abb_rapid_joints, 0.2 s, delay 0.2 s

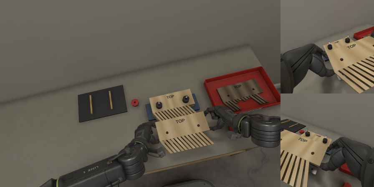R joints 92 63 -99 140 47 -57 102, 428 -101 132, 1 46 -89, 100 -2 0, 27, tips 10 12 104, 12 66 105, 5 37 62, -8 34 56, -18 33 50. L joints 102 61 -110 141 44 -54 107, 426 100 131, 2 -46 -89, -100 -3 0, 27, tips 10 -12 105, 12 -66 105, 6 -36 62, -8 -34 55, -18 -33 50. Torso joints 672. Base. Camera 268 114 814, 44 2 -90, -19 -97 -11
T_ROB_R: MoveAbsJ [92.1,62.5,-99.2,140.1,46.8,-56.9,101.6], vmax, fine, tool0;
T_ROB_R: g_MoveTo 27.1;
T_ROB_R: Set_thumb [10.3,11.8,104.0];
T_ROB_R: Set_index [12.2,66.2,105.2];
T_ROB_R: Set_middle [5.5,36.9,61.8];
T_ROB_R: Set_ring [-8.3,33.5,55.6];
T_ROB_R: Set_little [-18.0,33.3,49.7];
T_ROB_L: MoveAbsJ [101.7,60.9,-109.9,140.7,44.4,-54.3,107.4], vmax, fine, tool0;
T_ROB_L: g_MoveTo 26.7;
T_ROB_L: Set_thumb [10.2,-11.9,104.5];
T_ROB_L: Set_index [12.2,-66.2,105.5];
T_ROB_L: Set_middle [5.5,-36.3,61.8];
T_ROB_L: Set_ring [-8.3,-33.6,55.2];
T_ROB_L: Set_little [-18.1,-33.3,49.6];
Set_torso [672.0];
Set_base [0.0,0.0,0.0];

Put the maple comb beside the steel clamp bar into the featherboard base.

T_ROB_R: MoveAbsJ [92.9,58.8,-98.8,131.3,51.2,-53.0,96.7], vmax, fine, tool0;
T_ROB_R: g_MoveTo 28.4;
T_ROB_R: Set_thumb [24.5,10.8,104.9];
T_ROB_R: Set_index [15.5,66.3,106.3];
T_ROB_R: Set_middle [5.5,37.1,61.2];
T_ROB_R: Set_ring [-8.4,33.6,55.7];
T_ROB_R: Set_little [-17.5,33.4,49.0];
T_ROB_L: MoveAbsJ [103.2,56.8,-110.8,131.9,48.7,-49.2,103.6], vmax, fine, tool0;
T_ROB_L: g_MoveTo 27.9;
T_ROB_L: Set_thumb [24.4,-11.0,104.5];
T_ROB_L: Set_index [16.3,-66.3,105.5];
T_ROB_L: Set_middle [5.5,-36.3,61.9];
T_ROB_L: Set_little [-17.5,-33.3,49.1];
Set_torso [672.9];
Set_base [0.1,0.0,0.0];
